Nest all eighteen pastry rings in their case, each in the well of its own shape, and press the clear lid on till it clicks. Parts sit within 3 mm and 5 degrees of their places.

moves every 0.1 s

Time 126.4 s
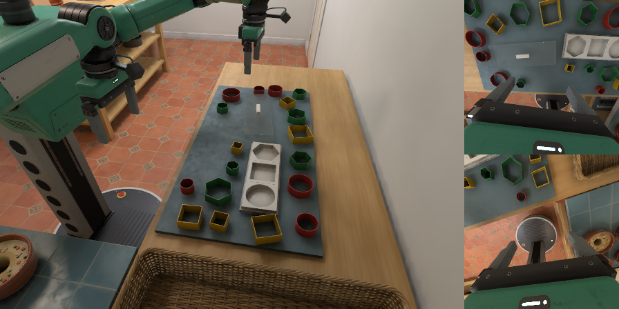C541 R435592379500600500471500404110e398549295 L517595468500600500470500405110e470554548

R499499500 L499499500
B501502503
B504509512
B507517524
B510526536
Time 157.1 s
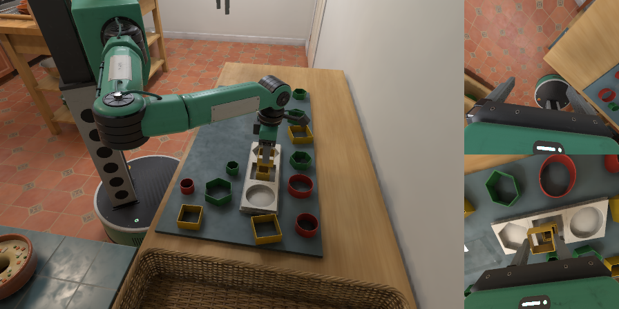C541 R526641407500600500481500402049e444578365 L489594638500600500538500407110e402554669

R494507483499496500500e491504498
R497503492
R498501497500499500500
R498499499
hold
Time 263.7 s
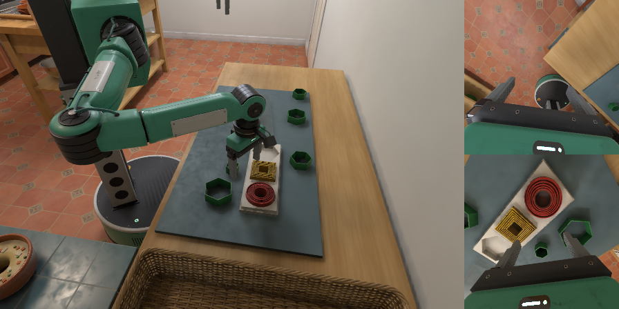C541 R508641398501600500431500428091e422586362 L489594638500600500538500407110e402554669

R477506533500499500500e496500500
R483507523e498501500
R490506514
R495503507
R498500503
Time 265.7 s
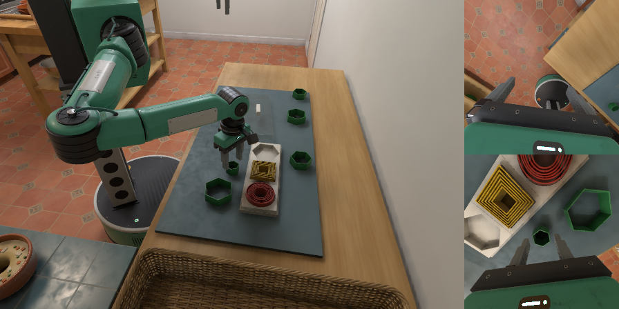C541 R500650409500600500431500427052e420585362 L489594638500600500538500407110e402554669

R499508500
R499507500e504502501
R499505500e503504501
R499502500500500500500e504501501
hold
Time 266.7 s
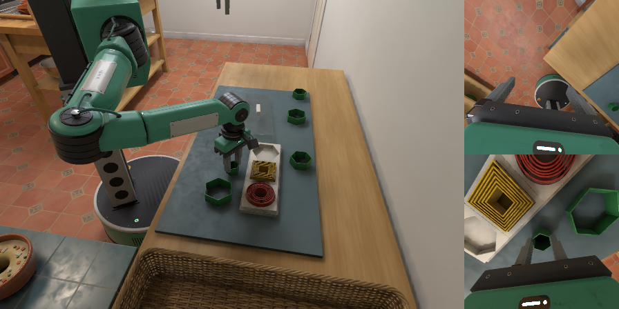C541 R501653409500600500431500427037e421585362 L489594638500600500538500407110e402554669

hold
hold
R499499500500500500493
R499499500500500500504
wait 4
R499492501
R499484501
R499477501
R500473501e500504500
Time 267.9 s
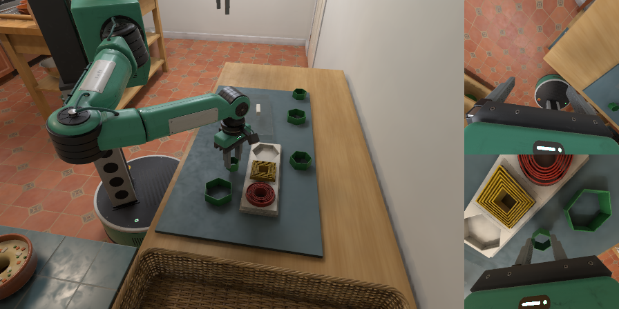C541 R501648410500600500431500427037e421585362 L489594638500600500538500407110e402554669

R504474503500497499500
R509478507500494500500
R516486512500490500500
R523493515500486500500
R527497518500484500500
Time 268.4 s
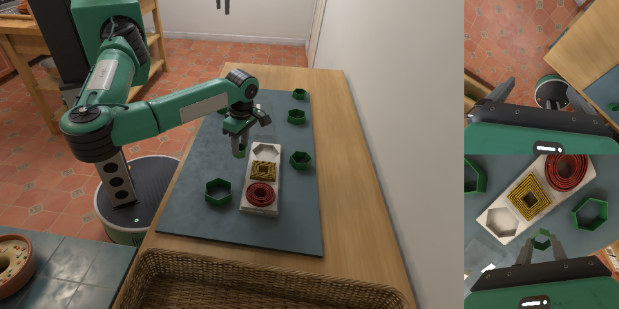C541 R508638414500600500443500418037e430584363 L489594638500600500538500407110e402554669

R529498520500483500500
R529498520500482499500
R529499519500482499500
R526505518500484499500
R522510515500486500500
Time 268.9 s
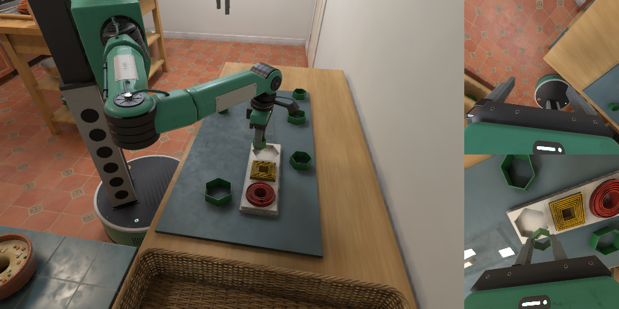C541 R524639425500600500472500404037e450579367 L489594638500600500538500407110e402554669

R515508511500490500500
R509504507500494499500
R504502503500497499500
R501500501
R499499501500499500500
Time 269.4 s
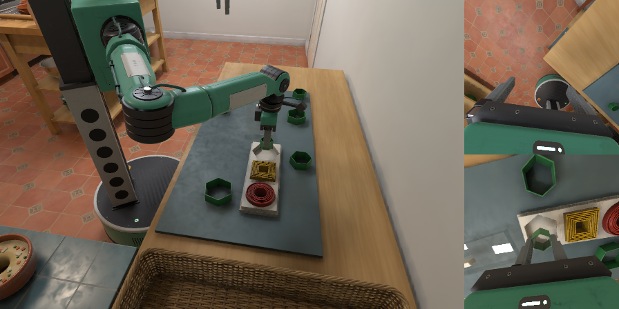C541 R529642428500600500483500402037e457578369 L489594638500600500538500407110e402554669

R499499501
R499499500
hold
hold
hold
R499503500
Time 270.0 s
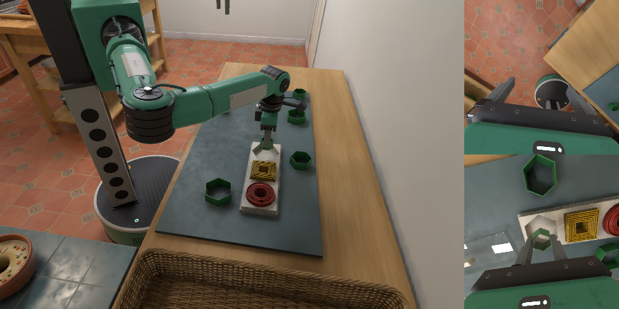C541 R529642428500600500483500401037e457578369 L489594638500600500538500407110e402554669

R499509499
R499515499
R499519500
R499517500
R499511500500500500500
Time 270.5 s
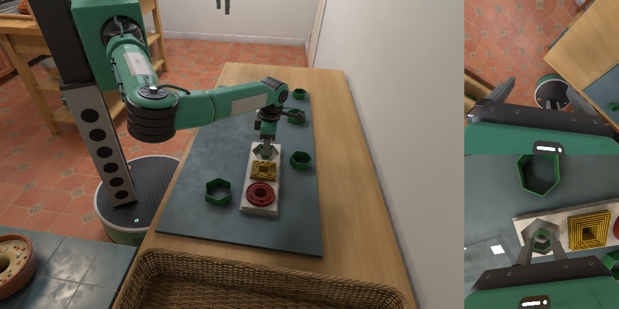C541 R529651428500600500483500401037e458578370 L489594638500600500538500407110e402554669

R499505500
R499502500
hold
R499500500
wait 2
R499500500500500500523
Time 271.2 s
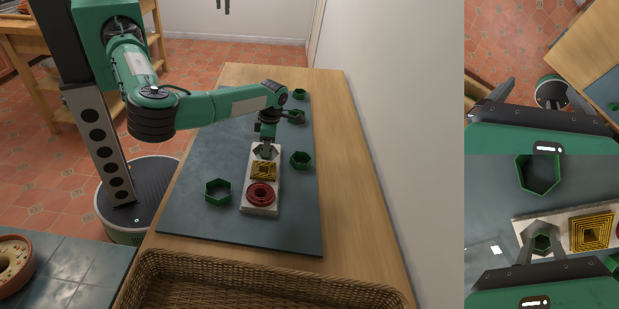C541 R529652428500600500483500401037e458578370 L489594638500600500538500407110e402554669

hold
hold
hold
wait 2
R499490501
R499482502
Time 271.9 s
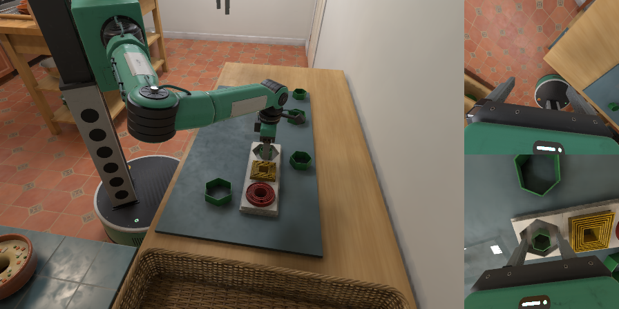C541 R529651428500600500483500401060e458578370 L489594638500600500538500407110e402554669

R495479508500502500500
R491480515500503500500
R486482526500504500500
R481485536500506500500
R477491543500508500500
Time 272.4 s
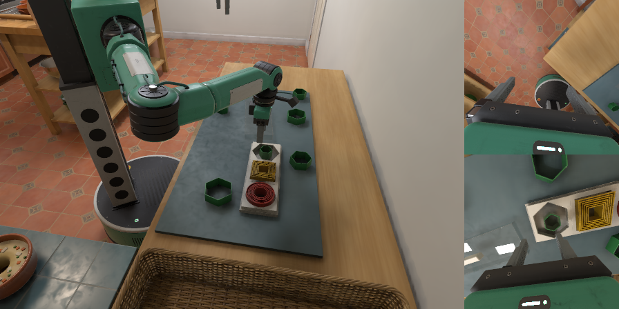C541 R525642436500600500478500402060e460577371 L489594638500600500538500407110e402554669

R475497546500509500500
R474499546500509500500
R474499546500508500500e530493517 Le502500499
R475499547500508500500e534490521
R476498547500509500500
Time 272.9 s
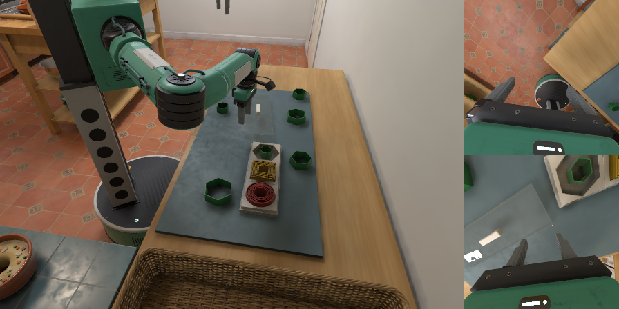C541 R510641463500600499461500408060e474574379 L489594638500600500538500407110e402554669

R474500547501509501500
R474499546501508500500
R475499546501508500500e539491538
R475500546501508500500
R477502542501508500500
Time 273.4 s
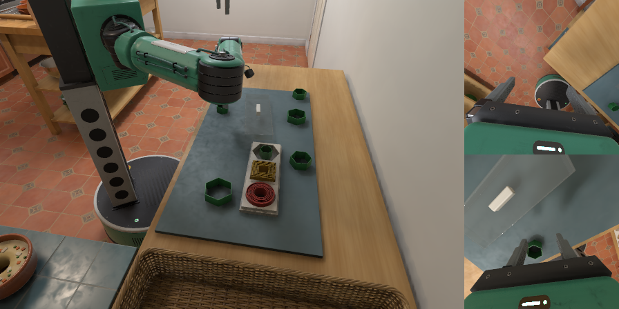C541 R497641489500600500447500415060e495570397 L489594638500600500538500407110e402553670

R480505535500507500500
R486506525500505500500
R491505515501503500500
R496503506
hold
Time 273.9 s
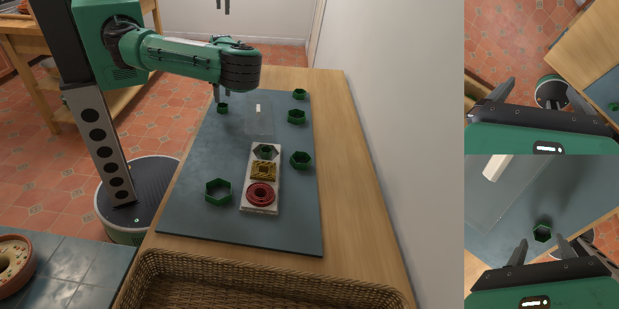C541 R490644501500600500440500420060e504571411 L489594638500600500538500407110e402553670

hold
hold
R499499500
hold
hold
R499505499
